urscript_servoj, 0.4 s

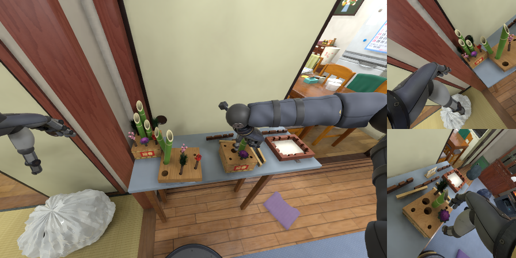R joints 109 41 -114 116 75 -101 141, 497 -228 178, 0 2 -100, 35 -94 -2, 55, tips 15 11 124, 24 81 125, 7 82 126, -10 41 65, -21 39 59. L joints 100 93 -64 136 90 -89 42, 377 359 332, 0 0 -100, -100 0 0, 96, tips 15 12 123, 21 -106 124, 4 -106 125, -13 -107 122, -28 -104 102. Torso joints 638. Camera 143 10 601, 74 -4 -67, -5 -100 1
servoj([1.8999, 0.7130, -1.9897, 2.0159, 1.3142, -1.7598, 2.4641]) # right
rq_move(108) # right
set_thumb([0.015, 0.011, 0.124]) # right
set_index([0.024, 0.081, 0.125]) # right
set_middle([0.007, 0.082, 0.126]) # right
set_ring([-0.010, 0.041, 0.065]) # right
set_little([-0.021, 0.039, 0.059]) # right
servoj([1.7507, 1.6285, -1.1083, 2.3666, 1.5765, -1.5527, 0.7370]) # left
rq_move(0) # left
set_thumb([0.015, 0.012, 0.123]) # left
set_index([0.021, -0.106, 0.124]) # left
set_middle([0.004, -0.106, 0.125]) # left
set_ring([-0.013, -0.107, 0.122]) # left
set_little([-0.028, -0.104, 0.102]) # left
set_torso([0.638])

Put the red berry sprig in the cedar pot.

servoj([1.9182, 0.6448, -1.8943, 2.0630, 1.2868, -1.5834, 2.1816]) # right
set_ring([-0.010, 0.040, 0.066]) # right
servoj([1.7499, 1.6277, -1.1090, 2.3670, 1.5751, -1.5523, 0.7380]) # left
